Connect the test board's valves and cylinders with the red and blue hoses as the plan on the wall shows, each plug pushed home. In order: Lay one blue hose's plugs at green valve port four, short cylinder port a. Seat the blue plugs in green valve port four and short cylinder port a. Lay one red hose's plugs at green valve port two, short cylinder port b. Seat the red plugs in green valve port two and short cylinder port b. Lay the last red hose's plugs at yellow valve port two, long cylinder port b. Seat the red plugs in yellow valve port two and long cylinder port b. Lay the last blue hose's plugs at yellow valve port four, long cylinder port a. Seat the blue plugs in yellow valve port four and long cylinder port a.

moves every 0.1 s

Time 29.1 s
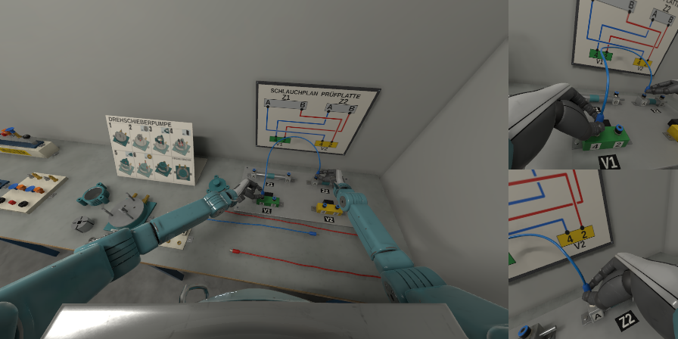C549 R574648372445555563573497568000t516537624i516559626m507545563e580604256 L506650347580560502501503400001t517464624i517441626m507455562e421596273 E500549

R499505499t502526488i505472487 L500504499t502474488i504527487
R499506499 L501505499t501473488
R499508499t502527488i505471486 L501505502t502472488i495526487
R499508500 L500507501t505473488i502527487
R499508500 L499507499
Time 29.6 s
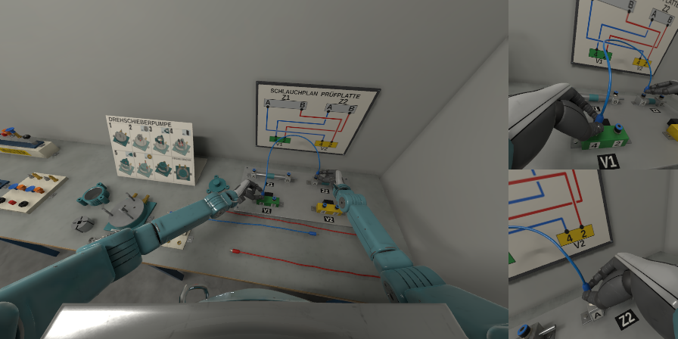C549 R573649372445554563574496568000t517537624i517559626m507545563e580604256 L506651347580560503501503400000t515464624i516442625m507455563e422597273 E500549

L498507499
hold
hold
R499507499
hold
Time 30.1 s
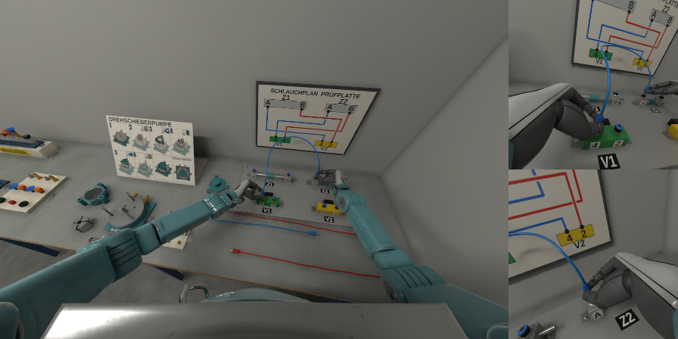C549 R573649372445554563573496568000t517537624i517559626m507545563e580604257 L506651347580560503501503400000t515464624i516442625m507455563e422597273 E500549

hold
hold
hold
R499508499
R499509499
